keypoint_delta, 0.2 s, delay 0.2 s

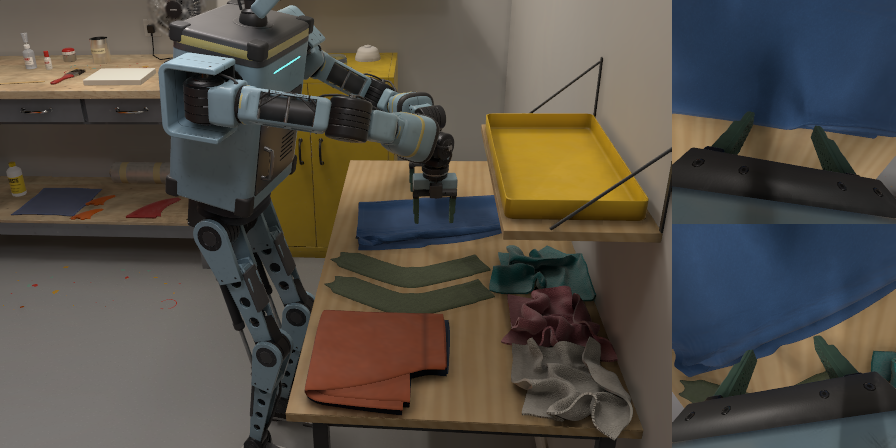R 229 846 1714, 0 100 0, 100 0 -3, 80. L 238 848 1923, -1 100 0, -100 -1 7, 80. Base. Camera 1717, -2 45 89, 100 4 0

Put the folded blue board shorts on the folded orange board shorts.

R503538503502501492502500507 L495537500501500496501499504 B500500500
